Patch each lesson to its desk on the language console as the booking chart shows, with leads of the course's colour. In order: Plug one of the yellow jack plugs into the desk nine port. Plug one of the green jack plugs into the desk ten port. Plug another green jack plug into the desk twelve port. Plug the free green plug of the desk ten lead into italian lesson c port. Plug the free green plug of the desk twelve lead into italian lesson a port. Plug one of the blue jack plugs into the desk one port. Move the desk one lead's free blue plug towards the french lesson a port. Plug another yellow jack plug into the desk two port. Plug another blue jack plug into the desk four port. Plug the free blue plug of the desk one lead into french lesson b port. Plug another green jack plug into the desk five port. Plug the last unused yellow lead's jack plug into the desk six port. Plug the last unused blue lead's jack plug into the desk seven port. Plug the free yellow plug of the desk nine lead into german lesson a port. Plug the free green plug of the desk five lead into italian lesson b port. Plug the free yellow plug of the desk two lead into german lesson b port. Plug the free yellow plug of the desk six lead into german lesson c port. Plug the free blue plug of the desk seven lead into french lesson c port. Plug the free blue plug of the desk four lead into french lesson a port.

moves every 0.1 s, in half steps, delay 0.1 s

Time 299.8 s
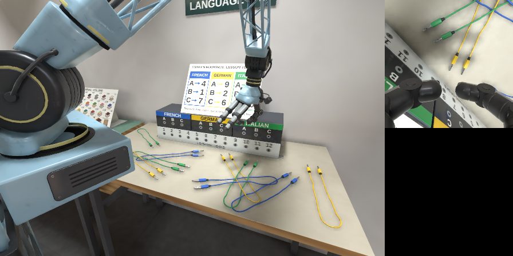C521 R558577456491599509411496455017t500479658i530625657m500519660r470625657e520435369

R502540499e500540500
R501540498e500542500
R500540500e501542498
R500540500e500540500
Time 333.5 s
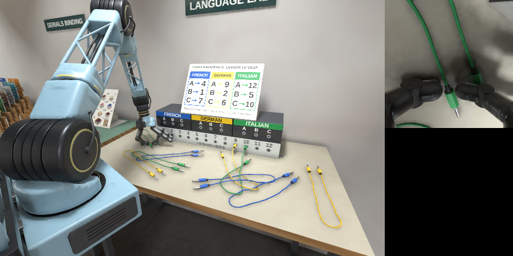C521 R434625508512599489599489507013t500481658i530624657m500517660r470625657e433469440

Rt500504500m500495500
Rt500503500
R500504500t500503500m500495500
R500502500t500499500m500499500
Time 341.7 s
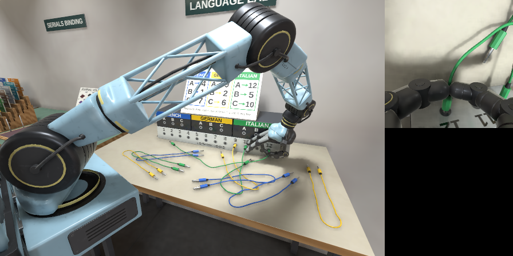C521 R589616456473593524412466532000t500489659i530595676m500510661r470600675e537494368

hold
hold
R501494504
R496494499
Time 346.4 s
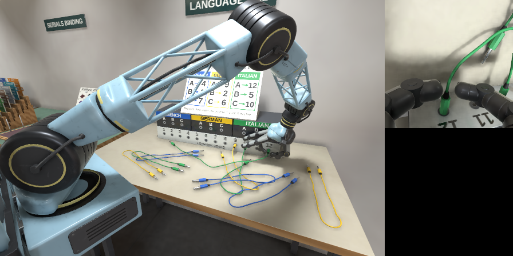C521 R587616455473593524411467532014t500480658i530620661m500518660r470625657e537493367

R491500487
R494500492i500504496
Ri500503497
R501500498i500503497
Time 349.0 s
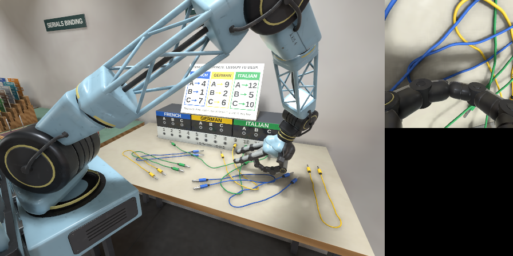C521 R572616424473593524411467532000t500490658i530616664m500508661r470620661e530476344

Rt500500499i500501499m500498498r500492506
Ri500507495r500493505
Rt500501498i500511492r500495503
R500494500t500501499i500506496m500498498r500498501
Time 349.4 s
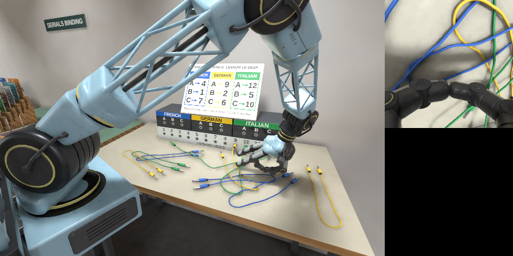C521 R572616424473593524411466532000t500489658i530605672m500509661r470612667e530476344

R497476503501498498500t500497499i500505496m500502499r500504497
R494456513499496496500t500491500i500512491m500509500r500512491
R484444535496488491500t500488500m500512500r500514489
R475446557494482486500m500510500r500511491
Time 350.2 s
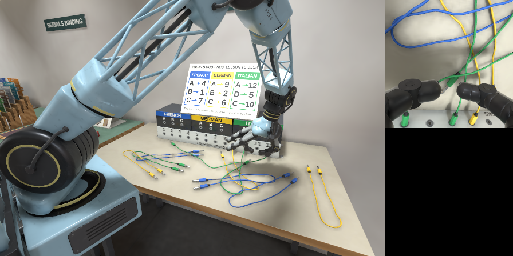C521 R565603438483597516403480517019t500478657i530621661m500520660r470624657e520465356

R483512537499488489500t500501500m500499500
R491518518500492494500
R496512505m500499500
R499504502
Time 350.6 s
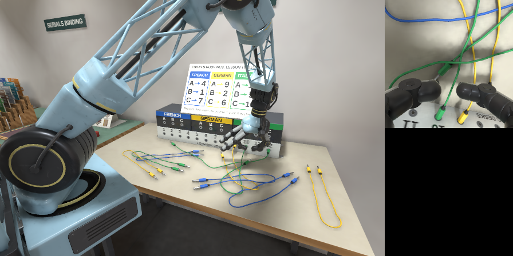C521 R562605447490599513401489507018t500478657i530620661m500519660r470624657e518464364

hold
Ri500505496
R499504504500502500500
R494518513501512498500
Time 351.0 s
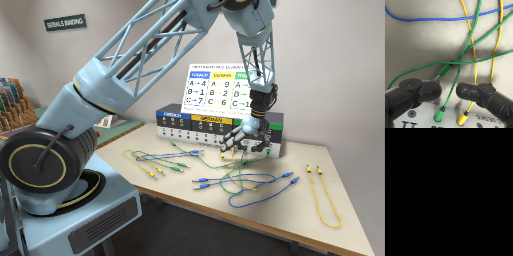C521 R562605447490599513401489507017t500479657i530621660m500519660r470624657e518464364

R494534519501520498500
R497540518500524500500
R501540511500522500500
R498534501
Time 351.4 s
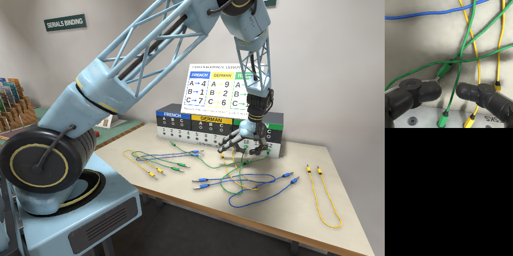C521 R561612450492599514402489519017t500479657i530625657m500519660r470624657e518466369

R491530493
R491526487
R490522485
R491520487
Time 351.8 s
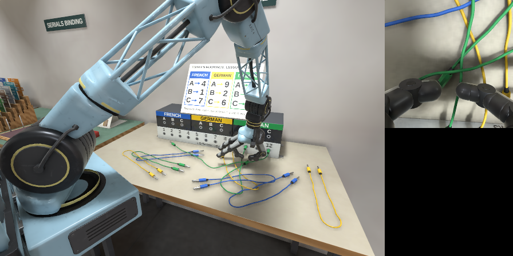C521 R560618450493599514404490524017t500479657i530625657m500519660r470624657e520469371

R494518492
R499518498
R498518501
R499516502
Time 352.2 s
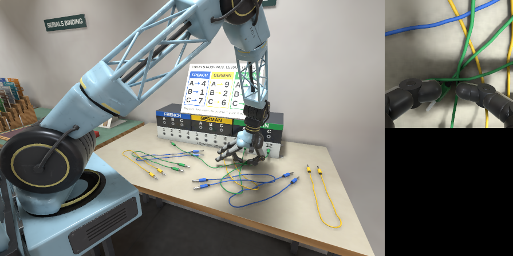C521 R559623448493599514404490524017t500479657i530625657m500519660r470624657e521470371

R499512502t500501501
R500506500
Rm500500501
hold
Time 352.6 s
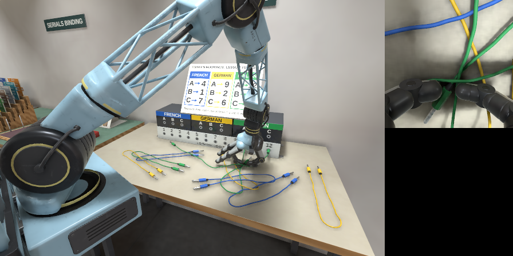C521 R559625448493599514404490524016t500479658i530625657m500518659r470624657e522471372

R498504499
hold
hold
R498502499t500501500m500499501
R496502499t500505500m500496500
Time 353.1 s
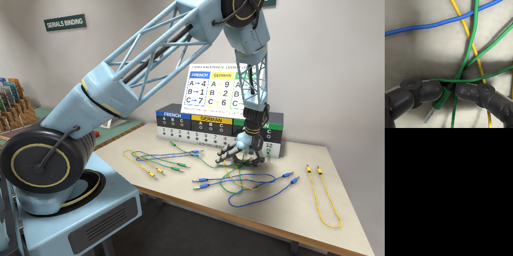C521 R559625448493599514403490524016t500479658i530625657m500518660r470624657e521471372

Rm500495500
Rm500495500
Rt500505500m500496501
Rt500499500m500496501
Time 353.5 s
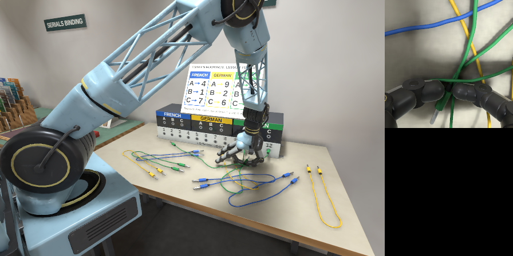C521 R559625448493599514403490524009t500482658i530625657m500514659r470624657e521471372

Rm500495500
R499502498m500495500
R499500498t500500499m500494500
Rt500502499m500499499
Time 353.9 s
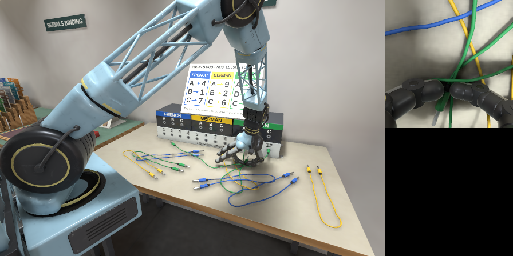C521 R558624448493599514403490524007t500481659i530625657m500511660r470624657e521471372

R501500498t500508496i500497502m500491494r500497503
R501496498t500514493i500494505m500483489r500494505
R498490499t500517490i500493506m500478485r500493506
R498484499t500514492i500492506m500483489r500492506
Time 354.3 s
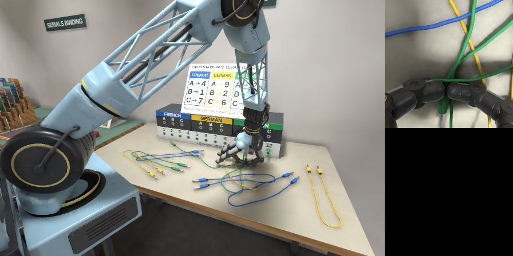C521 R559624448493599514404490524000t500483658i530622659m500507658r470622659e521471371

R500480500t500513493i500492506m500483490r500492506
R500476500i500492506m500482489r500492506
Rt500514492i500492505m500481488r500492505
R500494500i500492505m500480487r500492505
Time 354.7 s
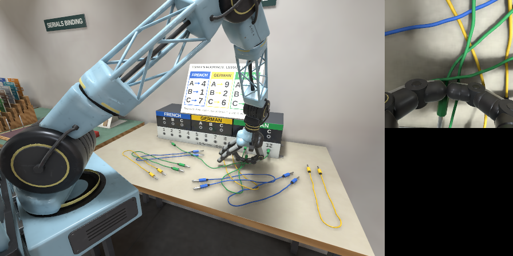C521 R558620448493599514404490524000t500485658i530613666m500507659r470613666e520468370

Rt500515491i500492505r500492505
Ri500492505m500479486r500492505
Rt500516490i500492505m500478485r500492505
R501486498i500493504r500493504
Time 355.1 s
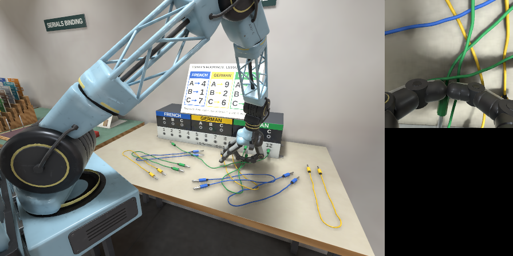C521 R558619448493599514404490524000t500485659i530604672m500507660r470604672e519468370

R500462492499502502500
R507434481496504505500
R525412470492506514500e485474471
R549410466489508524500
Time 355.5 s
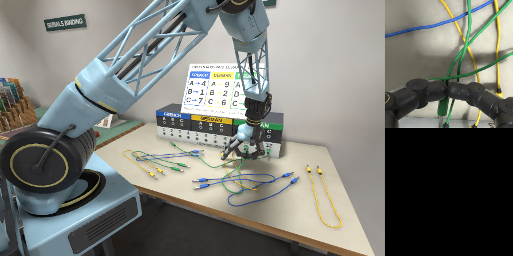C521 R559612446492599514404489526000t500486659i530598676m500507660r470597676e517464367

R573428471487510530500
R586452483485512531500t500515490i500499500m500476483
R580478513488510528500
R564498539492506521500
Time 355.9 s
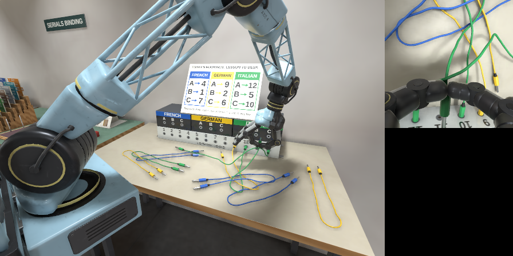C521 R572596440474596507410474534000t500487658i530597676m500507661r470597676e522469364

R543512546494504513500i500498500
R524514538
R511510520
hold
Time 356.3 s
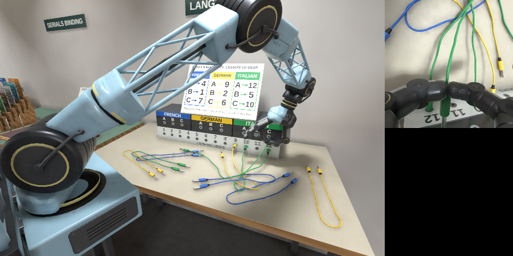C521 R582597448464593504414465538000t500487658i530594676m500507661r470597676e530484373

R500500500
hold
hold
hold
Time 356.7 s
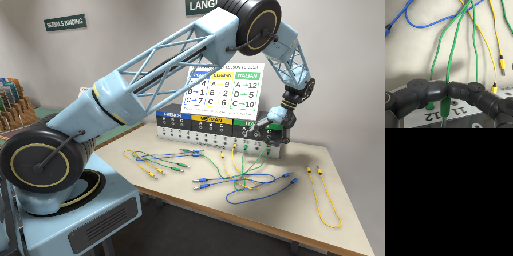C521 R582597449464593504414466538000t500487658i530594676m500507661r470597676e531485373

R501500504
R502502509500498500500
R501504511
R503504511500498500500
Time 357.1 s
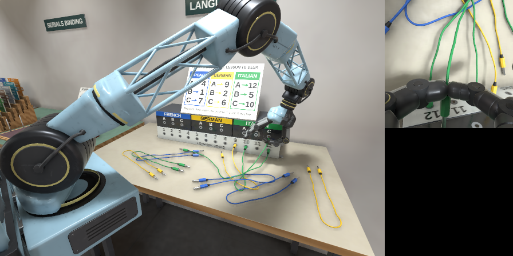C521 R583597450464593503414466537000t500487658i530594676m500507661r470597676e531485374

R504506516
R506508523502500499500
R506500516512502495500
R505488506522502490500
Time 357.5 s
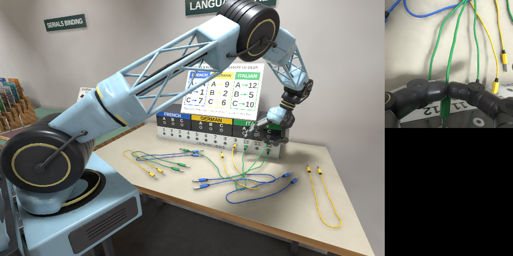C521 R584599454465594505413466536000t500487658i530594676m500507661r470597676e532488376

R503486497529504487500
R502490499528504489500
R504494501519504493500
R505494506
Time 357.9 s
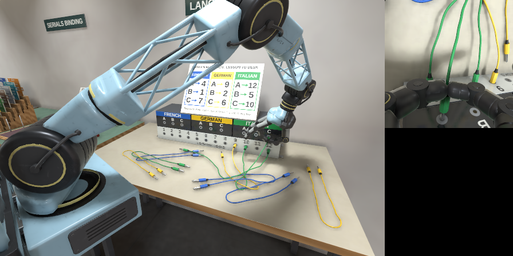C521 R584597454472594522412466533000t500486659i530594676m500507661r470597676e531481366

R504496507
hold
hold
hold
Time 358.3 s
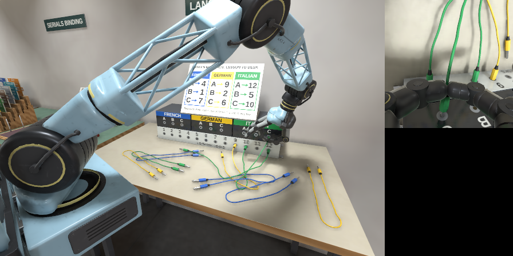C521 R585597455473593523412466533000t500486659i530594676m500507661r470597676e531481365

R506496514
R513496527
R514496531
R513496535
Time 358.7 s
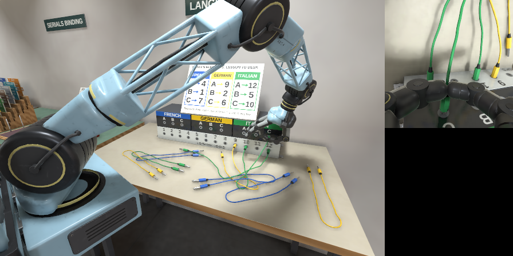C521 R586597457473593523412466533000t500486659i530594676m500507661r470597676e531482366

R509496526502500499500
hold
R507494519
hold
hold
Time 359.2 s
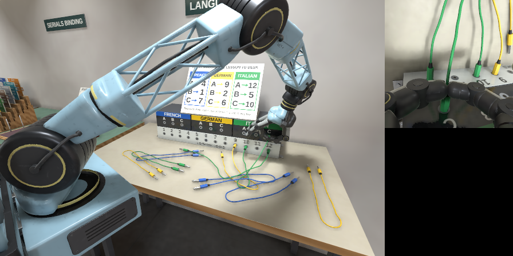C521 R587597458472593523412466533000t500486659i530594676m500507661r470597676e532484368

R503494511
R498494501
R497494495
hold
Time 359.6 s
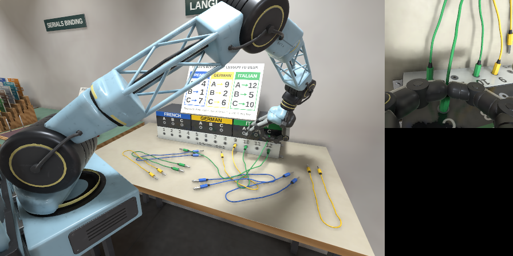C521 R586597458473593524412466533000t500486659i530594676m500507661r470597676e531483367

hold
R500496500i500501500m500477483r500500499
Rt500509493i500510495m500487489r500509495
R499496496t500499498i500522487m500502496r500521487
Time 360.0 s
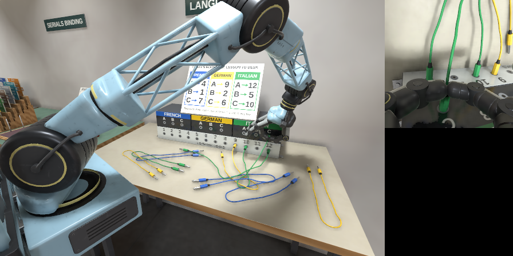C521 R586597458473593524412466532000t500486659i530595676m500507661r470597676e531483367

R496492491t500493500i500522487m500511499r500522486
R488476476501494498500t500492500i500517489m500513499r500519486
R476462468499486498500t500493500i500510492r500511491
R445458476499472496500t500497499i500508493m500505501
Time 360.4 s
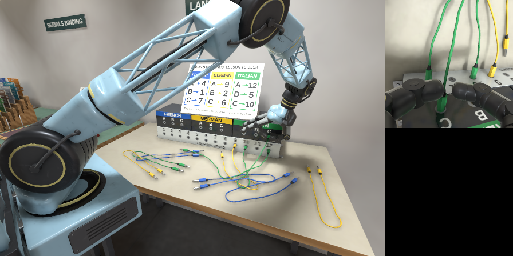C521 R585594455473594523410467530013t500480659i530618662m500516659r470620661e530481365

R412464494498458493500i500506495
R392476515496452493500t500501499i500503498
R385488531498452493500i500502499
R387498538498452493500
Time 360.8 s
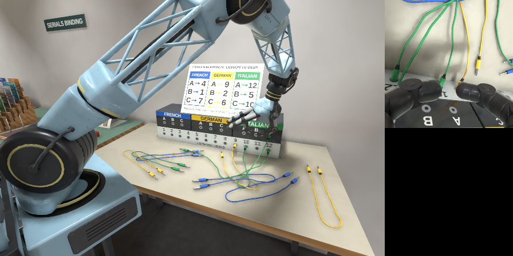C521 R566587455473595514404472502017t500479658i530625657m500519660r470624657e523470363

R388500541500454494500
R387504547500458494500
R389508547500460494500
R389510547502458494500
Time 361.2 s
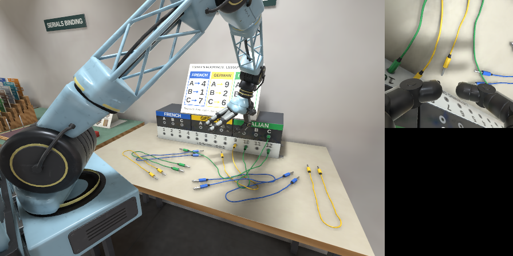C521 R542588463476597505407478471017t500479658i530625656m500519660r470624657e516463369

R389512547504458495500
R391516546504458495500
R391520546504458495500
R393528546504458493500
